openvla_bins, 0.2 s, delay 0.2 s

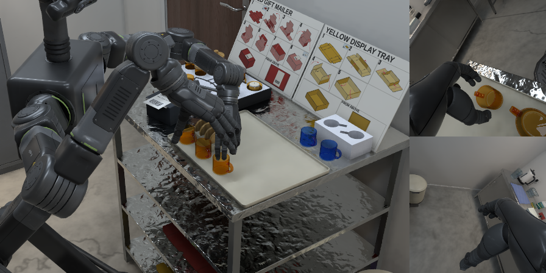R -1 8 1156, 0 85 53, 99 7 -10, 96, tips 15 -12 123, 21 106 124, 4 106 125, -13 107 122, -28 104 102. L 50 37 1732, -1 84 54, 4 -54 84, 60, tips 15 -9 125, 24 -84 126, 6 -84 126, -10 -40 66, -21 -39 59. Base. Camera 1036, 0 -85 -53

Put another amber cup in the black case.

128 128 128 128 128 128 255 128 128 128 128 128 128 128 128 128 128 128 128 128 128 128 128 128 128 128 128 128 159 128 128 128 128 128 128 128 128 128 128 128 128 128 128 128 128 128 128
